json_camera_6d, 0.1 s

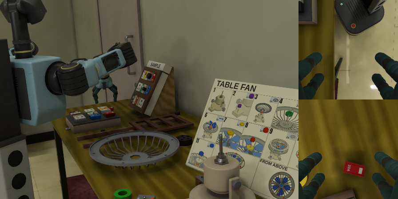R -225 -6 1810, 1 80 60, 99 -9 11, 77, tips 19 -47 131, 19 47 131, -19 47 131, -19 -46 131. L -542 -31 1707, 17 99 -1, -91 15 -38, 78, tips 19 47 131, 19 -47 131, -19 -47 131, -19 47 131. Base. Camera 481, -6 -97 -23
{"right": {"position": [-0.225, -0.006, 1.810], "rotation": [-0.140, -0.591, 0.795, 0.990, -0.091, 0.107], "gripper": 0.077, "thumb": [0.019, -0.047, 0.131], "index": [0.019, 0.047, 0.131], "middle": [-0.019, 0.047, 0.131], "ring": [-0.019, -0.046, 0.131]}, "left": {"position": [-0.542, -0.031, 1.707], "rotation": [0.377, -0.073, -0.923, -0.911, 0.150, -0.384], "gripper": 0.078, "thumb": [0.019, 0.047, 0.131], "index": [0.019, -0.047, 0.131], "middle": [-0.019, -0.047, 0.131], "ring": [-0.019, 0.047, 0.131]}, "base": [0.000, 0.000, 0.000]}

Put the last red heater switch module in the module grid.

{"right": {"position": [-0.211, 0.004, 1.823], "rotation": [0.052, -0.657, 0.752, 0.994, -0.041, -0.105], "gripper": 0.078, "thumb": [0.019, -0.047, 0.131], "index": [0.019, 0.047, 0.131], "middle": [-0.019, 0.046, 0.131], "ring": [-0.019, -0.046, 0.131]}, "left": {"position": [-0.542, -0.031, 1.707], "rotation": [0.378, -0.071, -0.923, -0.911, 0.150, -0.384], "gripper": 0.078, "thumb": [0.019, 0.047, 0.131], "index": [0.019, -0.047, 0.131], "middle": [-0.019, -0.047, 0.131], "ring": [-0.019, 0.046, 0.131]}, "base": [0.000, 0.000, 0.000]}
